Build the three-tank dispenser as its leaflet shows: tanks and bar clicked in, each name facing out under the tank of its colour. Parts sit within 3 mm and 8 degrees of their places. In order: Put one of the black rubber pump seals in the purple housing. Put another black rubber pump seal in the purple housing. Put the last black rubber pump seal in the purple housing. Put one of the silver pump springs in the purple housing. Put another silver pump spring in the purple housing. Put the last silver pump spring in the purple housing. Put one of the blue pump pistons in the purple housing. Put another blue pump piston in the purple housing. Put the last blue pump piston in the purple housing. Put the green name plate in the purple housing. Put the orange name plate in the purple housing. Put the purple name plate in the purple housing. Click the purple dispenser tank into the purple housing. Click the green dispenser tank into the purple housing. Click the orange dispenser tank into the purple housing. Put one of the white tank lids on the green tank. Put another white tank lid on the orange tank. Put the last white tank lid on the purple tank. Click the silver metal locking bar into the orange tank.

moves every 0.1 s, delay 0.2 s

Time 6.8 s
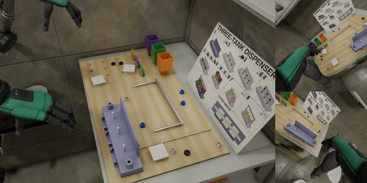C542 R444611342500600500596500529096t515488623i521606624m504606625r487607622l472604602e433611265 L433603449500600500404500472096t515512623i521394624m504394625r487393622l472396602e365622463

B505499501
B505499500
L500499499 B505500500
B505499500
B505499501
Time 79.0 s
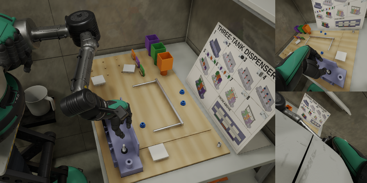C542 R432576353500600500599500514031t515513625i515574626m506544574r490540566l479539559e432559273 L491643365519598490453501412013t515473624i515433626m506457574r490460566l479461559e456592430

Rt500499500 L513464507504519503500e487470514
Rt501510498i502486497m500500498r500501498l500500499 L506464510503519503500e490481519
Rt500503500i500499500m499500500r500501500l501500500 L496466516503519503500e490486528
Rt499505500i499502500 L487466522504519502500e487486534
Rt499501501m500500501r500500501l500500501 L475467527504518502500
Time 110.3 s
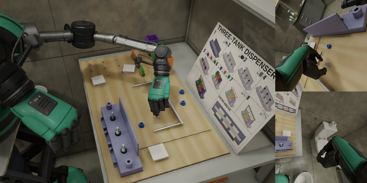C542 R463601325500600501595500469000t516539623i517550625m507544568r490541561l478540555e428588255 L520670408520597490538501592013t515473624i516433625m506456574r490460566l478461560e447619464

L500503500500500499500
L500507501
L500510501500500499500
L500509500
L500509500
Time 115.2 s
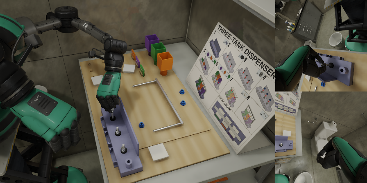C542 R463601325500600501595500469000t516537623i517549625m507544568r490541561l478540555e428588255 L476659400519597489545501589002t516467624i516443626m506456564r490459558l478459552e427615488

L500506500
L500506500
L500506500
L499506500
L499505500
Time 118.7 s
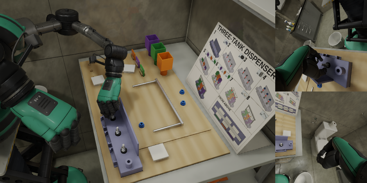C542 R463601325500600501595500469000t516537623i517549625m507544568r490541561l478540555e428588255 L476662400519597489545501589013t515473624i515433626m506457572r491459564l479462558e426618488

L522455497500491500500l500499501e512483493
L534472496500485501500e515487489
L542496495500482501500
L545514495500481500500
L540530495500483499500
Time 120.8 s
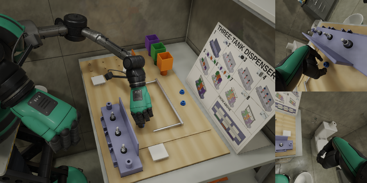C542 R463601325500600501595500469000t516537623i518549625m507544568r490541561l478540555e428588255 L503673397523597498505501600013t515473624i515433626m507457574r491459566l478461560e436619479

L500506500
L500502500
hold
hold
hold
Lt500497500i501505499
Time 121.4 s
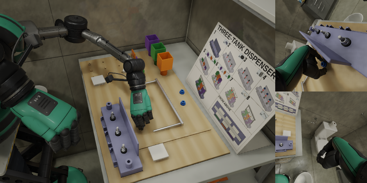C542 R463601325500600501595500469000t516537623i518549625m507544568r490541561l478540555e428588255 L503676397523597498505501600013t515473624i515433626m507457574r491459566l478461560e436621478

Lt500495500i501507500
hold
Lt500496500i500505500
Lt499496500i500507500
Lt499500500i500502499
Lt500496499i501506498r500500499l501500499
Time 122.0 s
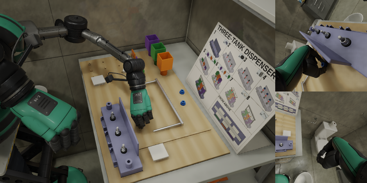C542 R463601325500600501595500469000t516537623i518549625m507544568r490541561l478540555e428588255 L503676397523597498505501600006t515469625i516439626m507457574r491459566l478461560e436621478

Lt501493498i501507497m500500497r499500497l501500497
L500500500t501492497
L500496500t501491498i501507498m500500497r500500497
L500491500t501492498m500500497r500500497l500500498
Rt500502499 L500479500m500500497l500500498
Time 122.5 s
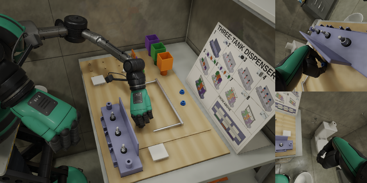C542 R463601325500600501595500469000t516537623i518549625m507544568r490541561l478540555e428588255 L503676397523597498505501600003t515468624i516442625m507457571r490459564l479461557e436621478

L499467499t501495499i501505499m500500497r500500497l500500498
L496455498t501496499i501504499r500499498l500499498e501480503
L491449495m500499499l500499499e501475504
L484448489e501477503
L475456482e500482502
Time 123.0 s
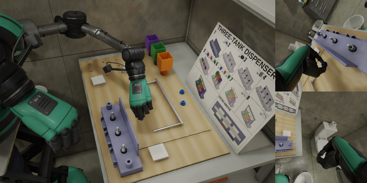C542 R463601325500600501595500469000t516537623i518549625m507544568r490541561l478540555e428588255 L503662397523597498505501600004t515468624i516441626m507457568r490459560l478460554e436616479

Rt500503499 L466472476
L460490473500499500500
L463510476
L473521482
L485528490
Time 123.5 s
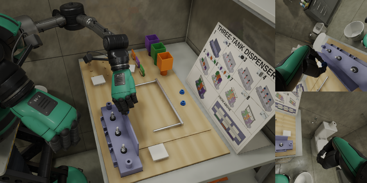C542 R463601325500600501595500469000t516537623i518549625m507544568r490541561l478540555e427588255 L487647386523597499504501600004t515468624i516441626m507456567r490459560l478460554e436608481

L493525495e500507500
L498516499
hold
L500500500
hold
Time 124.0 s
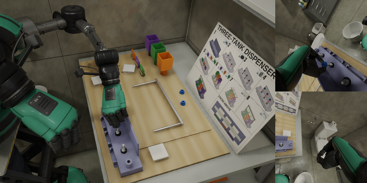C542 R463601325500600501595500469000t516537623i518549625m507544568r490541561l478540555e428588255 L482658383523597499504501600004t515468624i516441626m507456567r490459560l478460554e436611481

hold
L500500500499500500500
L500502499498500499500
L499504499498500498500
L499505499498500499500
L499505500
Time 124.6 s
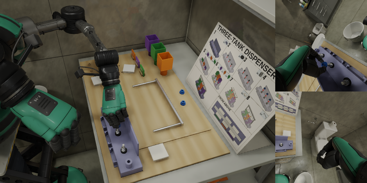C542 R463601325500600501595500469000t516537623i518549625m507544568r490541561l478540555e428588255 L482658382524597497504502600004t515468624i516441626m507456567r490459560l478460554e435612481

L500505500
L500504500
Ri500501500 L500505500
L500505500
L500505500
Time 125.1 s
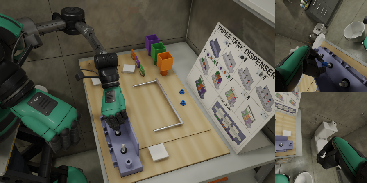C542 R463601325500600501595500469000t516537623i518549625m507544568r490541561l478540555e428588255 L482661382524597496504504600004t515468624i516441626m507456567r490459560l478460554e434613482

L500505500
L500506500
hold
L500502500
L499500500500500499500
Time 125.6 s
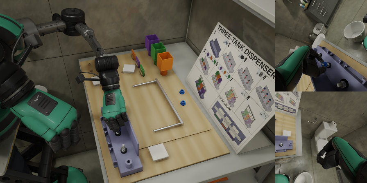C542 R463601325500600501595500469000t516537623i518548625m507544568r490541561l478540555e428588255 L482664382524597496504504600004t515468624i516441626m507456567r490459560l478460554e434615482

hold
L500500500
Lt501496499i500503499r500500501l500500501
Lt500499500i500501500r500500501l500500501
Lt500501500i500499500r500500499l500500499
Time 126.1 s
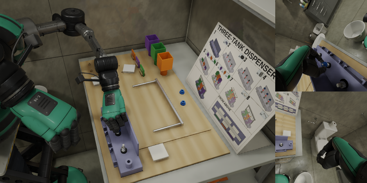C542 R463601325500600501595500469000t516537623i518548625m507544568r490541561l478540555e428588255 L482664382525597496504504600004t515468624i516441626m507456567r490459560l478460554e434615482

Lt500502500i500499500r500500499l500500499
Lt500502500i500498500
Lt500503500i500497500
Lt500505500i499492500m500500501r500500501l500500501
Lt500505500m500501503r500500502l501501503
Lt500502500m500502504l501501504
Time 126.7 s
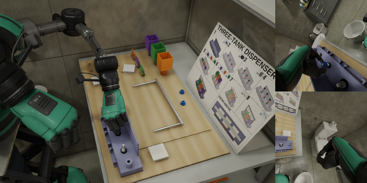C542 R463601325500600501595500469000t516537623i518548625m507544568r490541561l478540555e428588255 L482664382525597496504504600008t515470624i516439626m507456567r490459559l478460554e434615482

Ri500502500 Li500499500m500501504r500500502l501501504
L500499500r500500502
L500494500m499500502r500500502l500500502
L500487500m499499502r500500502
L500476501r500500502l500500501
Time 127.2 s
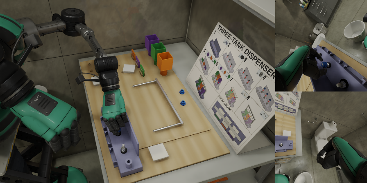C542 R463601325500600501595500469000t516537623i518548625m507544568r490541561l478540555e428588255 L482664382525597496504504600014t515474624i515432626m507457572r490459562l479461558e434615482

L503468503
L512462508500498500500r500501501
L523464515500496501500r500501501e501484500
L533477522501495501500e501488500
L540493527501494501500e502496498
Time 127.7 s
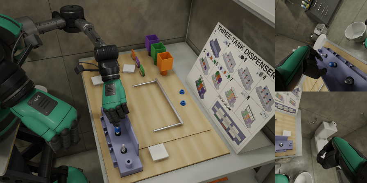C542 R463601325500600501595500469000t516537623i518548625m507544568r490541561l478540555e428588255 L484652383525597496503504600014t515474624i516433626m506456574r490459565l479461560e435611482

L543507529501494501500e503504497
L544512529501494500500e504505496
L544515529501494500500e505506494
L543516528501493500500e507506492
L543515528501493500500
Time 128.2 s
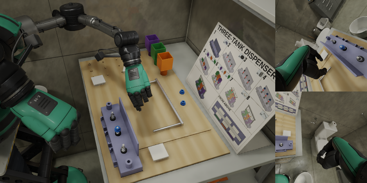C542 R463601325500600501595500469000t516537623i518548625m507544568r490541561l478540555e427588255 L503648396524597499494503600014t515474624i516433626m506456574r490460566l479461560e436609481

L542517528501493499500
L543515529501493499500
L543515529501494500500
L543515528501494500500
L542516528501494500500
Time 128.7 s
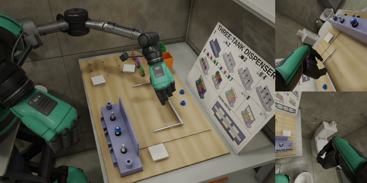C542 R463601325500600501595500469000t516537623i518548625m507544568r490541561l478540555e428588255 L525656411523597503482501598014t515474624i516433626m506456574r490460566l479461560e440613476

L540518526501494499500
L536520523501494499500
L524523515
L512522507501498499500
L504515502
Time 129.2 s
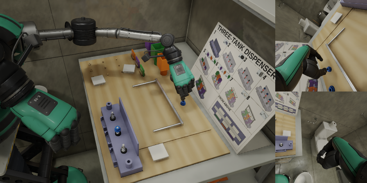C542 R463601325500600501595500469000t516537623i518548625m507544568r490541561l478540555e428588255 L545665424522597506472501596014t515474624i516433626m506456574r490460566l479461560e449615461

hold
hold
hold
L499503500
L499506501500499500500
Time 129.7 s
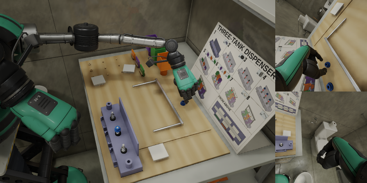C542 R463601325500600501595500469000t516537623i518548625m507544568r490541561l478540555e428588255 L548671426523597507471500596014t515474624i516433626m506456574r490460566l479461560e451618456

L499508501
L500507500
L500507499
L500507499e499500499
L500505500
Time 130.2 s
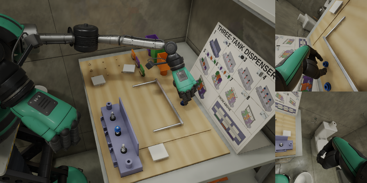C542 R463601325500600501595500469000t516537623i518548625m507544568r490541561l478540555e427588255 L548674427523597507470500595014t515474624i516433626m506456574r490460566l479461560e451619456

hold
hold
hold
Lt500495500i500506500
hold
Lt500495500i500506500
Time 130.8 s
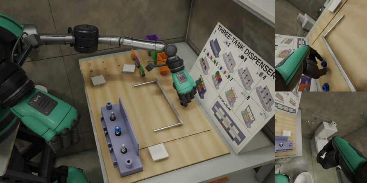C542 R463601325500600501595500469000t516537623i518548625m507544568r490541561l478540555e428588255 L548676426523597507470500595014t515474624i516433626m506456574r490460566l479461560e451619455

Lt500495500i500507500
Lt500495500i501507500
Lt500498499i500503499
Lt500494498i501507497m500500498r500500499l500500499
Lt501493497i501508496m500500497r500500497l501500497
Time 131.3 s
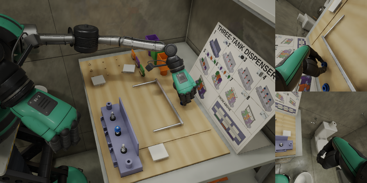C542 R463601325500600501595500469000t516537623i518548625m507544568r490541561l478540555e428588255 L548676426523597507470500595005t515468625i516440627m506456574r490460566l479461560e451619455

L500498500t501491498i501508498
L499494500t501492498i501506498m500500497r500500497
L497485498t501494499i500504499m500500497r500500497l500500498
L494475495500500499500t501495499m500500497r500499498
L487470486l500499498
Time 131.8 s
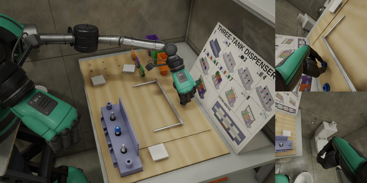C542 R463601325500600501595500469000t516537623i518548625m507544568r490541561l478540555e428588255 L548675426523597507470500595004t515468624i516442626m506456571r490460562l479461557e451619456

L476473475
L467478466e486488528
L463480462
L463480462
L463481461t502493498i501505498r499499499
